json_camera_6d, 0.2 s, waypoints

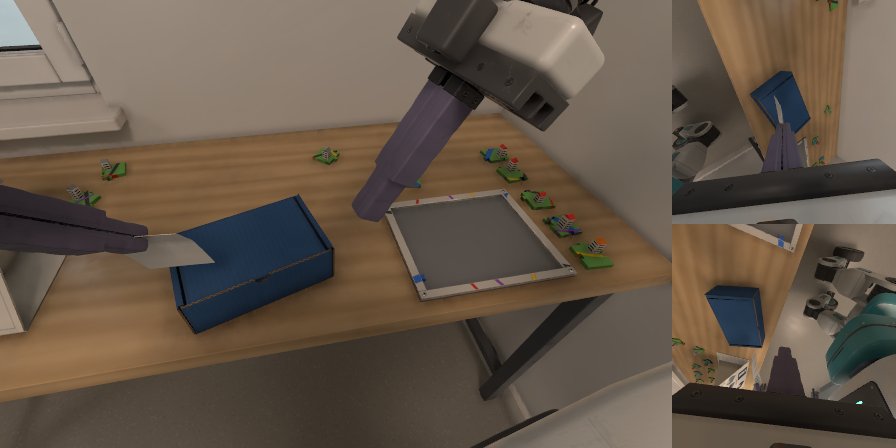R 32 -18 287, -50 73 47, 37 67 -65, 0. L -185 13 283, 19 17 97, -11 -97 20, 0. Base. Camera 441, 0 -70 -71
{"right": {"position": [0.032, -0.018, 0.287], "rotation": [0.787, 0.150, 0.599, 0.367, 0.666, -0.649], "gripper": 0.000}, "left": {"position": [-0.185, 0.013, 0.283], "rotation": [-0.976, 0.140, 0.170, -0.105, -0.975, 0.196], "gripper": 0.000}, "base": [0.000, 0.000, 0.000]}

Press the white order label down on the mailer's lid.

{"right": {"position": [0.034, -0.033, 0.331], "rotation": [0.787, 0.147, 0.600, 0.371, 0.663, -0.650], "gripper": 0.030}, "left": {"position": [-0.166, -0.011, 0.315], "rotation": [-0.979, 0.175, 0.106, -0.167, -0.983, 0.076], "gripper": 0.000}, "base": [0.000, 0.000, 0.000]}
